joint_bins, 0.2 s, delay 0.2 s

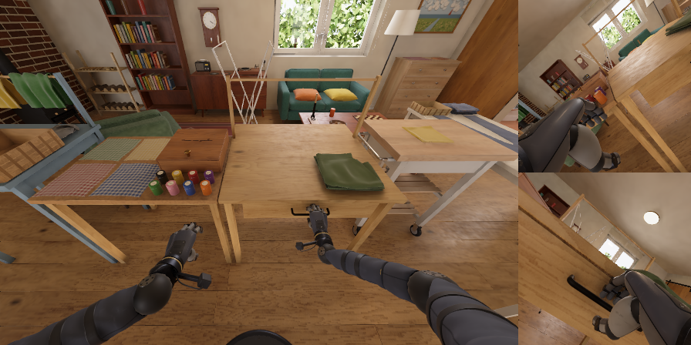R joints 36 33 -85 61 -69 -51 143, 638 -246 716, 74 0 -67, 67 0 74, 35, tips 15 23 124, 21 70 126, 4 76 126, -12 71 121, -27 73 110. L joints -2 56 -44 136 -24 -63 76, 418 211 865, 42 0 -91, -91 0 -42, 62, tips 15 -8 125, 21 -85 126, 4 -85 125, -13 -86 122, -28 -88 110. Torso joints 718. Base. Head 0 41. Camera 134 0 1437, 75 0 -66, 0 -100 0

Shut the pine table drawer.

128 128 128 129 128 128 127 89 128 128 128 128 128 128 128 126 128 128 128 128 128 128 128 128 128 128 128 128 128 128 165 128 128 128 128 128 128 128 128 128 128 128 128 128 128 128 128 128 128 128 128 128
